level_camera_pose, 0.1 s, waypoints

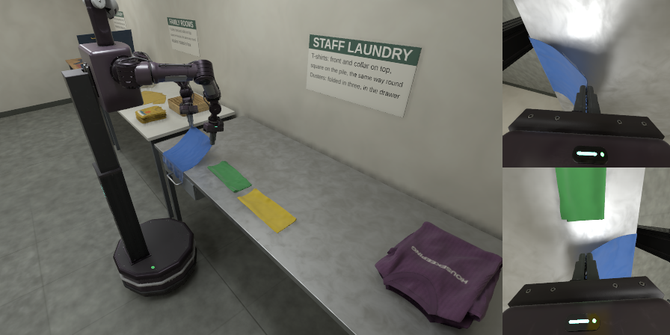R -258 772 1502, -17 98 -12, -79 -21 -58, 2. L -422 753 1732, 12 87 -49, 80 21 57, 2. Base. Camera 1693, -2 54 84, 100 4 0
R435693625483598488421479442002 L395688683512587451580521557002 B500500500

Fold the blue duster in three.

R437695627483598487421479442004 L396690684511587451580522557004 B500501500
